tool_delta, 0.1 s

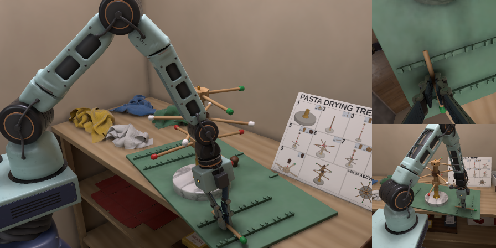R 78 664 885, 19 98 -5, 87 -14 47, 8. Base. Camera 700, -2 38 93, 100 5 0

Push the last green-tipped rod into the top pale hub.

R498503480500500500492
